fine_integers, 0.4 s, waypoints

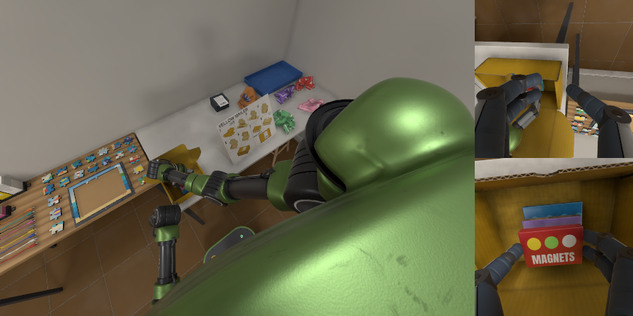R 559 -7 72, -1 0 -100, -1 100 0, 74, tips 0 -48 145, 12 43 146, -12 43 147. L 420 119 142, 38 -20 -90, 16 98 -15, 32, tips 0 25 145, 12 -24 147, -12 -24 146. Base. Camera 87 -39 949, 40 -30 -86, -59 -80 0
55936,-651,7241,158,-31327,-2,7430,0,-4822,14504,1152,4312,14639,-1151,4325,14652,41950,11865,14236,1754,27147,-2478,3167,0,2501,14543,1152,-2396,14669,-1151,-2355,14620,0,0,0

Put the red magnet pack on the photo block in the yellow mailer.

55892,-623,5263,158,-31361,-57,5965,0,-3644,14448,1152,3277,14547,-1151,3406,14569,41961,11875,14226,1753,27149,-2491,3193,0,2510,14539,1151,-2412,14662,-1151,-2394,14575,-7,2,1
